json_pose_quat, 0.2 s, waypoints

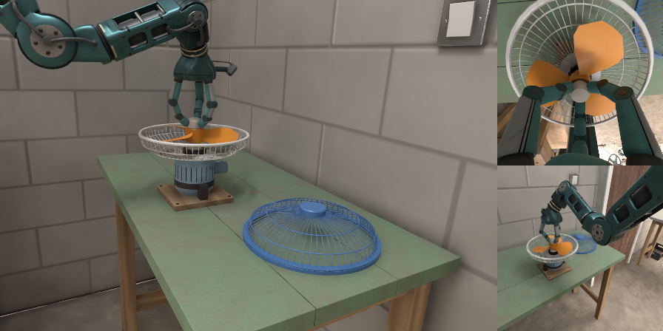R 547 171 194, 0 0 -100, -29 -96 0, 25, tips 0 -21 151, 18 10 152, -18 10 151. Base. Camera 484 -697 336, 22 94 -28, 98 -21 5
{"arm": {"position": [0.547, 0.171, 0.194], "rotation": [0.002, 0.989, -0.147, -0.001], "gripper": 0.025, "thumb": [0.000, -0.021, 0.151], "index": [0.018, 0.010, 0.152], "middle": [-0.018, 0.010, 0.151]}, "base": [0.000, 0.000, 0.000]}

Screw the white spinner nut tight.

{"arm": {"position": [0.548, 0.171, 0.195], "rotation": [0.001, 0.949, -0.315, 0.001], "gripper": 0.010, "thumb": [0.000, 0.006, 0.136], "index": [-0.016, -0.010, 0.126], "middle": [0.016, -0.009, 0.126]}}
